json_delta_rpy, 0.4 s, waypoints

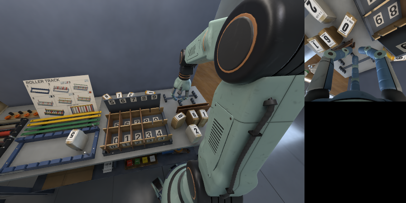R 340 -200 1072, -4 2 -100, 99 14 -4, 19, tips 0 -17 147, 15 9 146, -15 9 147. Base. Head -30 47. Camera 41 170 1528, 58 -34 -74, -51 -86 0

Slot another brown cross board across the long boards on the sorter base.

{"arm": {"position": {"x": 1.0, "y": -98.9, "z": -44.1}, "rotation": {"roll": -1.0, "pitch": 1.6, "yaw": -21.7}, "index": {"index_x": 0.1, "index_y": 0.1, "index_z": 0.0}, "middle": {"middle_x": -0.1, "middle_y": 0.0, "middle_z": 0.0}}, "base": {"forward": -0.1, "left": 0.1, "turn_left": 0.0}, "head": {"pan": 0.0, "tilt": -0.1}}
